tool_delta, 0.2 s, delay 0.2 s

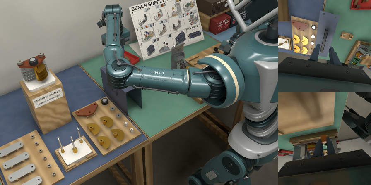R 362 922 1190, -49 79 -38, 61 0 -79, 14. L -124 759 1079, 0 100 0, 82 0 57, 30. Base. Camera 1001, -3 67 74, 100 4 0

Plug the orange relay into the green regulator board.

R442496519503500504487
